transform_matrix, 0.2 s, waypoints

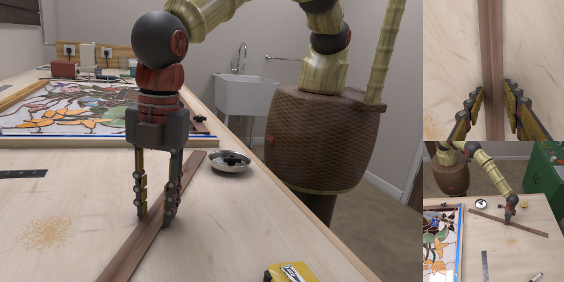R 660 506 924, -1 0 -100, -91 42 1, 38. Camera 701 966 1209, -26 -91 -32, -97 24 9
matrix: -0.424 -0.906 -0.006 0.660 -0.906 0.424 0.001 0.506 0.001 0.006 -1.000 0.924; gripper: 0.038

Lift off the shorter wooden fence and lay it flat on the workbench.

matrix: -0.424 -0.906 -0.004 0.660 -0.906 0.424 0.000 0.506 0.002 0.004 -1.000 0.924; gripper: 0.058
